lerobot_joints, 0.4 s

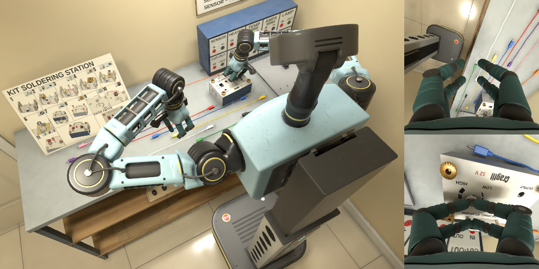R joints 81 36 -89 91 76 -77 -51, 543 -124 76, 17 7 -98, -29 96 2, 5, tips 19 -11 109, 19 10 109, -19 6 107, -19 -6 107. L joints 141 77 -121 143 -68 94 84, 295 240 221, 0 0 -100, 94 34 0, 21, tips 18 18 131, 19 -19 131, -19 -19 131, -19 19 131. Torso joints 668. Base. Camera -211 353 963, 51 -20 -84, -43 -90 -5
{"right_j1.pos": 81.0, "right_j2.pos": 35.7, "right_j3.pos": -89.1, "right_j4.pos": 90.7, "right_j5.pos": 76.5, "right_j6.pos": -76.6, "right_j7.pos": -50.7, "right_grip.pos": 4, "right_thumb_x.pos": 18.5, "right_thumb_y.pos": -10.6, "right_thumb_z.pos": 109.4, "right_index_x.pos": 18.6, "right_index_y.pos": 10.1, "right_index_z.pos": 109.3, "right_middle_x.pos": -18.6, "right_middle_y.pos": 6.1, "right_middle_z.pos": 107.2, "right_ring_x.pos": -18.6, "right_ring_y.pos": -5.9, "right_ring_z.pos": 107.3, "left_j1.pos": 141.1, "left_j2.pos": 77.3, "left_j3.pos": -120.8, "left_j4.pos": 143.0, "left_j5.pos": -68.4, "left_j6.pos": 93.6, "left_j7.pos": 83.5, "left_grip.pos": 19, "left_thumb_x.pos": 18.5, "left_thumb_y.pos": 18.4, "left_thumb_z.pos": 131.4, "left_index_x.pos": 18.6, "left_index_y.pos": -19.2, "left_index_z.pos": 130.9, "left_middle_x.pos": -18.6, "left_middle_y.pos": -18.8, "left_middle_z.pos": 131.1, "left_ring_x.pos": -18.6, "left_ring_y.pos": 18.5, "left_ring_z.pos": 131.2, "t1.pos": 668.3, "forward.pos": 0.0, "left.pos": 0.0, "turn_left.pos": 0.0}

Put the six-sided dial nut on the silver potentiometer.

{"right_j1.pos": 80.5, "right_j2.pos": 35.5, "right_j3.pos": -89.3, "right_j4.pos": 90.3, "right_j5.pos": 76.1, "right_j6.pos": -76.2, "right_j7.pos": -50.8, "right_grip.pos": 0, "right_thumb_x.pos": 18.5, "right_thumb_y.pos": -6.3, "right_thumb_z.pos": 106.3, "right_index_x.pos": 18.6, "right_index_y.pos": 2.7, "right_index_z.pos": 104.3, "right_middle_x.pos": -18.6, "right_middle_y.pos": 2.3, "right_middle_z.pos": 104.7, "right_ring_x.pos": -18.6, "right_ring_y.pos": -3.2, "right_ring_z.pos": 105.3, "left_j1.pos": 141.0, "left_j2.pos": 77.1, "left_j3.pos": -120.8, "left_j4.pos": 142.8, "left_j5.pos": -68.4, "left_j6.pos": 93.5, "left_j7.pos": 83.4, "left_grip.pos": 19, "left_thumb_x.pos": 18.5, "left_thumb_y.pos": 18.4, "left_thumb_z.pos": 131.5, "left_index_x.pos": 18.6, "left_index_y.pos": -18.7, "left_index_z.pos": 130.9, "left_middle_x.pos": -18.6, "left_middle_y.pos": -18.1, "left_middle_z.pos": 131.4, "left_ring_x.pos": -18.6, "left_ring_y.pos": 18.8, "left_ring_z.pos": 131.3, "t1.pos": 668.2, "forward.pos": 0.0, "left.pos": 0.1, "turn_left.pos": 0.0}
